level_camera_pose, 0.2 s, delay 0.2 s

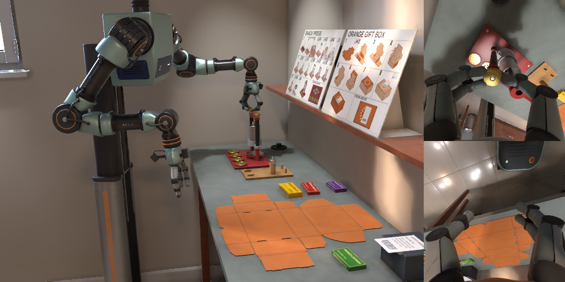R -124 518 1387, 14 99 -2, 13 0 99, 74, tips 0 -46 145, 12 45 147, -12 45 147. L 183 412 2152, 0 100 -1, 67 0 -74, 21, tips 0 19 128, 12 -20 130, -12 -19 130. Base. Camera 645, -1 25 97, 100 4 0
R469629597514599498513500599074t500500500i500500500m500500500 L546603788500600499567500426021t500500500i500500500m500500500 B500500500

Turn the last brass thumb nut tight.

L545603788500600500482500402006t500492497i500508498m500507498
